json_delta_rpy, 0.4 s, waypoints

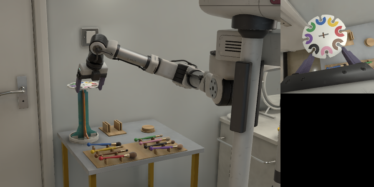R 888 14 1048, 48 -16 -87, -31 -95 0, 90. Camera -276 965 1377, 66 -72 -23, -74 -68 1

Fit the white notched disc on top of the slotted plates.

{"arm": {"position": {"x": 3.2, "y": 8.3, "z": -8.0}, "rotation": {"roll": 0.5, "pitch": -0.2, "yaw": -2.5}, "grip": 0.73}}
